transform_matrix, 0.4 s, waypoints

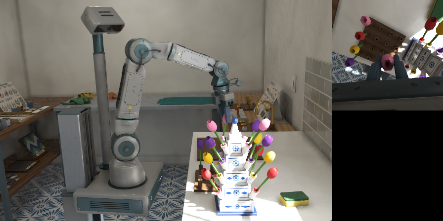R 463 192 1216, 13 1 -99, 57 -82 6, 24. Base. Camera 477 -1297 1608, -18 96 -23, 98 17 -4
matrix: 0.811 0.569 0.133 0.463 0.573 -0.820 0.015 0.192 0.117 0.064 -0.991 1.216; gripper: 0.024
base: 0.000 0.000 0.000

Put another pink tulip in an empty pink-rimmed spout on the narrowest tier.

matrix: 0.804 0.591 -0.059 0.573 0.566 -0.792 -0.227 0.116 -0.181 0.150 -0.972 1.309; gripper: 0.022
